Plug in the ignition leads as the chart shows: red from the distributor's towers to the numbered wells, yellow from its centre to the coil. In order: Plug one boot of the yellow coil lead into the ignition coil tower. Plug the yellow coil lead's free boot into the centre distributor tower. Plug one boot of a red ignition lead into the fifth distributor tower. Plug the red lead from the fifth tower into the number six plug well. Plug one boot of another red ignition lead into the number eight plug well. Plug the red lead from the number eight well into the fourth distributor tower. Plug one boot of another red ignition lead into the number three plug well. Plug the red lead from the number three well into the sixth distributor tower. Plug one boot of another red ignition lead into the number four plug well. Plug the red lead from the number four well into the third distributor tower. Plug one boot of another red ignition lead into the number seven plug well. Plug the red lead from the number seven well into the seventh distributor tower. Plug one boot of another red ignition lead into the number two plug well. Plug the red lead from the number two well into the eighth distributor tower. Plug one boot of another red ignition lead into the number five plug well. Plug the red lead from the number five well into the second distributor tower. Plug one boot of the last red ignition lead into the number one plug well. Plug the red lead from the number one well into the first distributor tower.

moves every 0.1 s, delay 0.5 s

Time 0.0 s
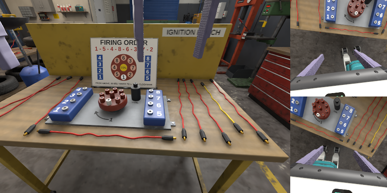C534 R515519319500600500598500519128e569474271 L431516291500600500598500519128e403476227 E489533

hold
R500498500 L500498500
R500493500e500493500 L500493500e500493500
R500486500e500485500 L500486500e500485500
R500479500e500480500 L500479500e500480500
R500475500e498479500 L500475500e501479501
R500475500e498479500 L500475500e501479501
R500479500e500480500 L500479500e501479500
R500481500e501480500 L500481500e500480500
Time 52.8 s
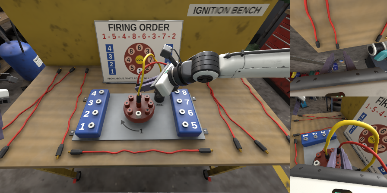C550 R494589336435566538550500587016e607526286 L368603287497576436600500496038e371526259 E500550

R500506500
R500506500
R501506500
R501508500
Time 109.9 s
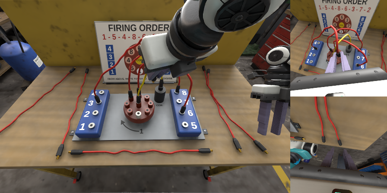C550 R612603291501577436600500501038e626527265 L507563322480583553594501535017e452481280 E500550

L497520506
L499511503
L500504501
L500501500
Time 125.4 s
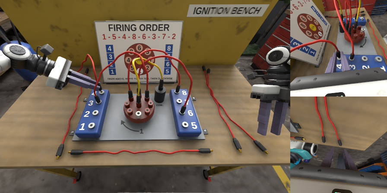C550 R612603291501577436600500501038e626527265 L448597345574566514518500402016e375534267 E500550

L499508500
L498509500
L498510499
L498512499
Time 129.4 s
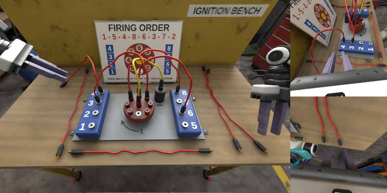C550 R612603291501577436600500501038e626527265 L410582348556581518531499405027e372526261 E500550

L486516526492484527500
L488519524493485526500
L490522521494488522500
L493525515496491516503
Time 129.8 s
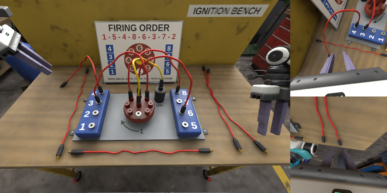C550 R612604291501577436600500501038e626527265 L395582357527595517547502412036e378521269 E500550

L496527510498495510500
L497524505499498506500
L498518502500499503500
L499511501
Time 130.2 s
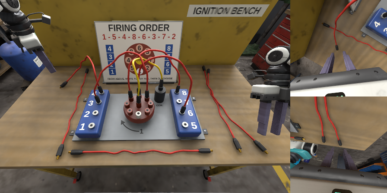C550 R612604291501577436600500501038e626527265 L389588367487599507563514424036e394518285 E500550

hold
hold
hold
hold
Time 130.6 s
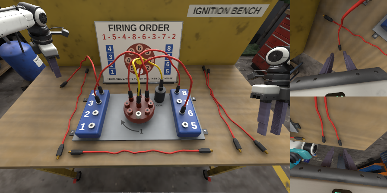C550 R612604291501577436600500501038e626527265 L387599371474596502566520428039e407526294 E500550

hold
L499505500
L499511500
L498520500500501499500
L497527501500502499500
L496530501500502499500
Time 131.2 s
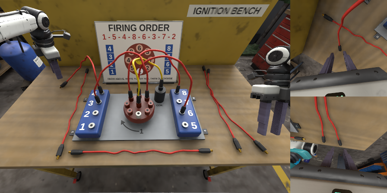C550 R612604291501577436600500501038e626527265 L387601371474596503566520428039e406527294 E500550

L497529501500501499500
L498522500500501499500
L499514500
L499507500
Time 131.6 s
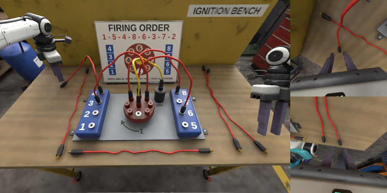C550 R612604291501577436600500501038e626527265 L386607371475597503566520427039e406529295 E500550

hold
hold
L500500500500500500461
hold
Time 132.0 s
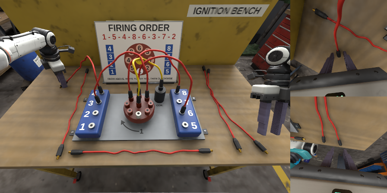C550 R612604291501577436600500501038e626527265 L385618371476597503565518426039e408537296 E500550

L500500500
hold
hold
hold
hold
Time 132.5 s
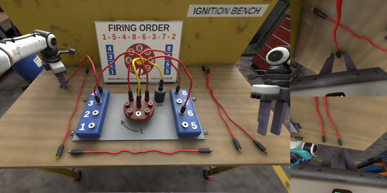C550 R612604291501577436600500501038e626527265 L385619371476597503565518426039e408538296 E500550

hold
L500495500
L501488500501500500500
L506477498502498499500
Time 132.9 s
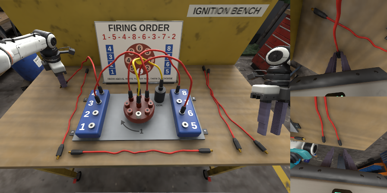C550 R612604291501577436600500501038e626527265 L385619371476597503565518426016e408538296 E500550

L512468495504496497500e477469486
L522460492507494496500
L531456489510492494500
L537454486512490493500
L541452485513489492500
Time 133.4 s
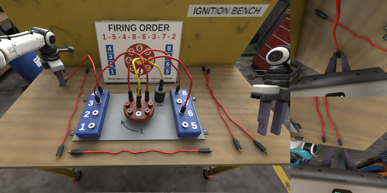C550 R612604291501577436600500501038e626527265 L385615371476597504565519426016e407536295 E500550

L544451484514489491500e480474472
L544452483514488491500
L540454478513488491500
L536455474513488492500
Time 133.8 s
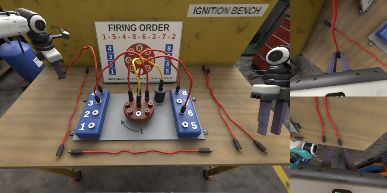C550 R612603291501577436600500501038e626527265 L396598367481597515573524436016e395521286 E500550

L532457468514488492500
L530459463514488492500e485491471
L528461461514489491500e488492473
L527462460514489492500e492491477
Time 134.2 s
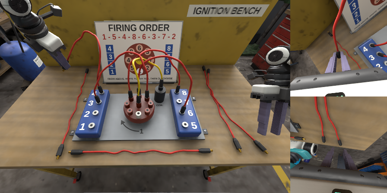C550 R612604291501577436600500501038e626527265 L416574358489593535587526458016e383509271 E500550

L528465462513488492500e499487485
L532469465511488493500
L539480471508489494500
L546492477506490495500
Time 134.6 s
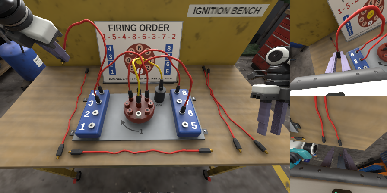C550 R612604291501577436600500501038e626527265 L429556343492584554596522480016e377505259 E500550

L554502484506491496500e547460527
L559510488506492496500e562461532
L559515490508494496500e568469532
L556518491510495495500e571479528
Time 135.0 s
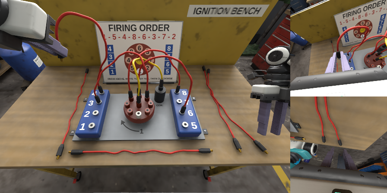C550 R612604291501577436600500501038e626527265 L441544328490575566599514498016e377500255 E500550

L545525494509497495500e564491525
L532533498506498496500e554502523
L517541504503499498500
L506547507501499499500
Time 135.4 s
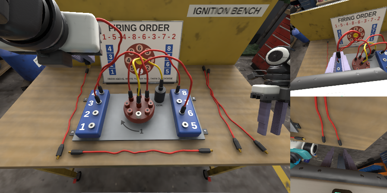C550 R612604291501577436600500501038e626527265 L464546321485568571599508513016e398484266 E500550

L501550508
L499550508501501499500e521526522
L499544506501502499500e518524518
L499537504501502499500e514523515
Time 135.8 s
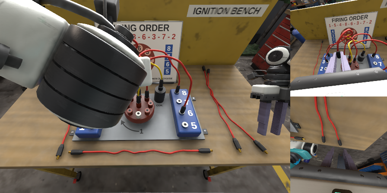C550 R612604291501577436600500501038e626527265 L482561320483560578598502519016e431480280 E500550

L499526503
L499516502
L500507500
hold
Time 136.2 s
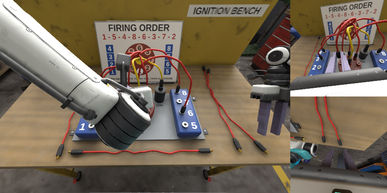C550 R612604291501577436600500501038e626527265 L482582323484559579598500519016e441491289 E500550

hold
hold
hold
hold
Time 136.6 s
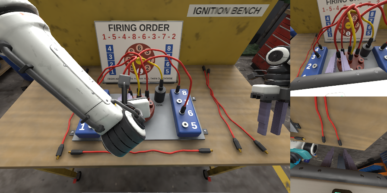C550 R612604291501577436600500501038e626527265 L482590324486559580598500518016e444497293 E500550

hold
L500501501
L500502501501501501500e498507504
L500504500e496511506
L499504500e495512506
L500505500
L501505500
L500506499
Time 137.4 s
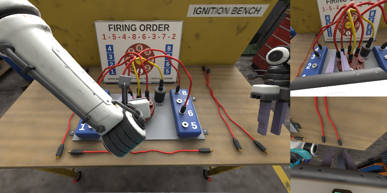C550 R612604291501577436600500501038e626527265 L482590324486558580598500518016e443498294 E500550

L500506499
L500506499
L500507499
L500509499
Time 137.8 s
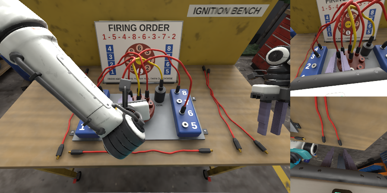C550 R612604291501577436600500501038e626527265 L482593324486558580598500517016e443502296 E500550

L500509499
L500511499
L500512499e497511504
L500513498e493514506
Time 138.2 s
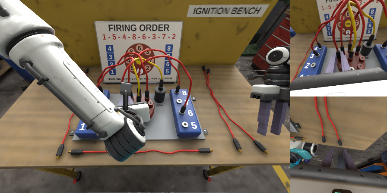C550 R612604291501577436600500501038e626527265 L482594324486557581598500517016e444504296 E500550

L500513498e493515506
L500501501500500500500e500500500
L500501500497500500500
hold
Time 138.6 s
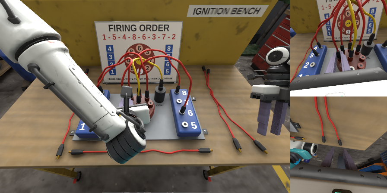C550 R612604291501577436600500501038e626527265 L482596324485556582598500518016e445505297 E500550

hold
hold
hold
L500501499498500499511
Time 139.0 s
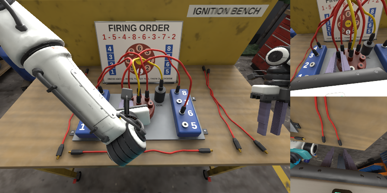C550 R612604291501577436600500501038e626527265 L482595324485556581598501518016e444507298 E500550

R500501500500497500500
R499502499500493500500
R499503499500487500500 L500499496
R499504499500482500500 L501495494498499501500
R499506498500481500500 L502488489497498502500
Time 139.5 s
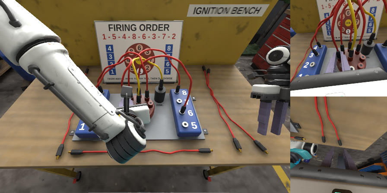C550 R612603291501577436600500501038e626527265 L482596324485557581598500518016e443507298 E500550

R499509496500483500500 L503480483497496502500
R501515494500488500500 L504470479496496502500
R503521492500493500500 L504461479494496502500e494475489
R504524491 L503454482492495501500e487471485
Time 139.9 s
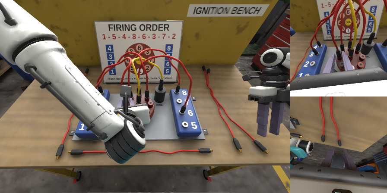C550 R612604291510577437599500516038e626526266 L482595323485558580598500518027e442507298 E500550

R503524491 L502450486491495501500e483465479
R503518494 L501450489489496501500e480465475
R502511496500500500462 L501452490487496500500e478475479
R500505498 L501456491485496499500e478486486
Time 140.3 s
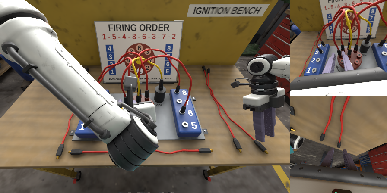C550 R612610289524577440593500537038e625527267 L483585315480562575597504523027e443502295 E500550

L499461493484496498500e482487486
R500500501 L499470495487497498500e487486485
L499479496491499498500e492491490
L499489498495500499500
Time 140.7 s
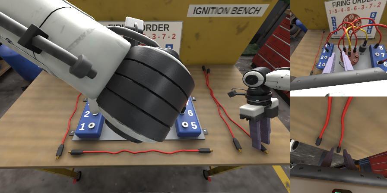C550 R614619285525576440592500538038e626531267 L484561308474574561595510528027e433486285 E500550

hold
hold
hold
hold
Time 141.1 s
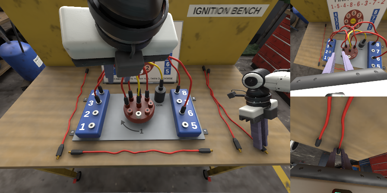C550 R613619285525576440592500538017e626531267 L484548306474585546595513529027e427482280 E500550

hold
R500496500501500501500 L495498496499501499500
R499490499 L488496492497502498500
R497483496504498504500 L475498490494504495500
R495479493507496507500 L464502490491506493500
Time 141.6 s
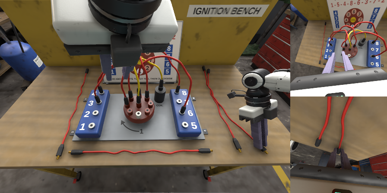C550 R614620285525576440592500538016e626531267 L484547306475587543595513529027e426481280 E500550

R492477490511493512500 L455508489488506492500
R488478486515490517500 L451513488486505492500
R486479484519488521500 L451516489481504493500
R485481482520488522500 L452516489476503494500e457537480
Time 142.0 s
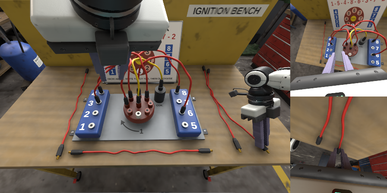C550 R613616285523579443592501540016e628530263 L478546303480589540596511525027e416483278 E500550

R486483482520487522500 L453518489472501495500
R486483481520487523500e490545425 L456520490471501496506
R486483481520487523500e481543429 L460526491472501497500
R485485482519487522500e476530437 L464533492474500498510
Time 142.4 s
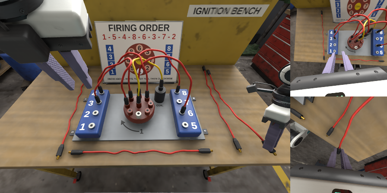C550 R608606279509594466584511554016e638532237 L458551298494598521599503515027e389499271 E500550

R482486488517488520500e477522453 L468542493477500498500
R475486498516490518500 L471548494480501498511
R466489512512492515500 L474551495482501498500
R457493523508493512500 L478551495485501499500
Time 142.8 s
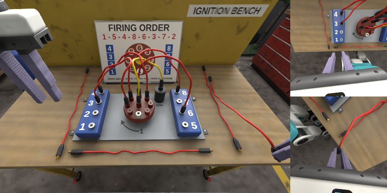C550 R603599272484598493568516571016e636545210 L441558294502599484599500513027e379510266 E500550

R451495532506493510500e515494528 L483548495488500499500
R449495536505494510500e518489537 L487544495491500499500
R449495538506496509500e518480540 L491536496495500500500
R451496540507497507500e516473545 L496527497498501500500
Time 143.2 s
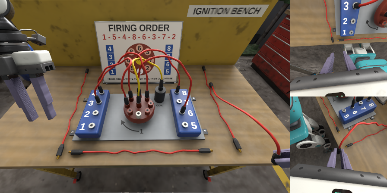C550 R593593269456589513551512585016e627557190 L427577291505588452599500511038e375521266 E500550

R457497544508498506500e513464550 L499517498
R463497551508499506500e509461553 L500509499
R470499557508499506500
R476500561508499505500
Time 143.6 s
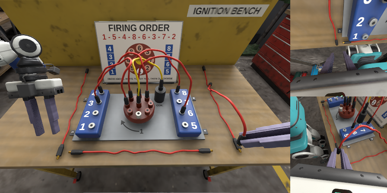C550 R572590283442580515540512591016e632554201 L420597289507577437599500511038e376531268 E500550

R479503557506500504500 L500500501
R480507549504500503500
R481511536503500502500 L500500500
R484513523502500501500
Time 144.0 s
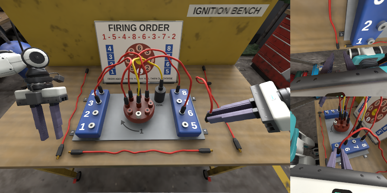C550 R554589303435573521536506593016e638538223 L419603288506577436599500510038e376534269 E500550

R488511512
R493508505
R497504501
hold
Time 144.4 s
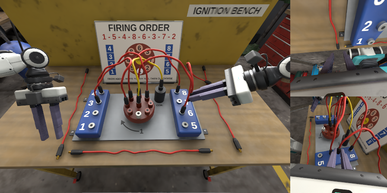C550 R545591326430567524533501594016e634527248 L419603288506577436599500510038e376534269 E500550

R500500500
hold
hold
hold
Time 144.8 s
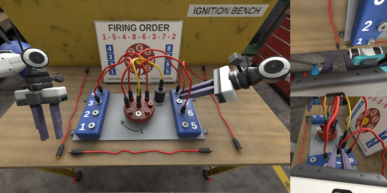C550 R540595331430567525534500594016e631527257 L419603288506577436599500510038e376534269 E500550

R500500500501500501500
hold
R500500500500500500500
hold
hold
